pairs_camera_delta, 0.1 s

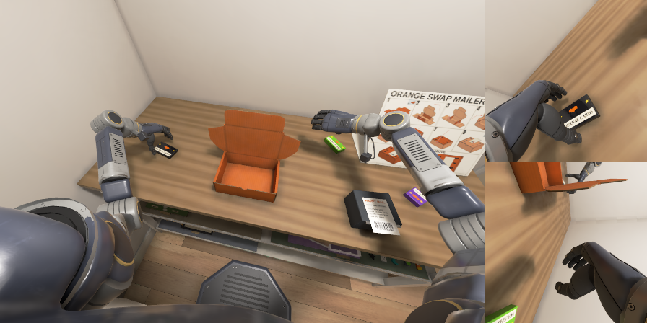R 320 -138 698, 0 -17 99, -99 -17 -2, 40, tips 15 19 125, 21 74 125, 4 74 125, -13 75 122, -28 77 109. L -358 -76 771, 2 58 81, -47 72 -51, 88, tips 15 5 124, 21 -98 126, 4 -98 125, -12 -99 122, -28 -98 106. Base. Head 12 53. Camera 615, 0 -60 -80

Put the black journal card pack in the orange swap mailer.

R: position x=+0 y=+0 z=+0 grip=+1 thumb thumb_x=+0 thumb_y=+0 thumb_z=+0 index index_x=+0 index_y=-1 index_z=-1 middle middle_x=+0 middle_y=+0 middle_z=+0 ring ring_x=+0 ring_y=+0 ring_z=+0 little little_x=+0 little_y=+0 little_z=+0 | L: position x=+2 y=+17 z=+22 rotation rx=+0.1 ry=+0.0 rz=+0.1 grip=+1 thumb thumb_x=+0 thumb_y=+0 thumb_z=+0 index index_x=+0 index_y=-1 index_z=+0 middle middle_x=+0 middle_y=+0 middle_z=+0 ring ring_x=+0 ring_y=+0 ring_z=+0 little little_x=+0 little_y=-1 little_z=+0
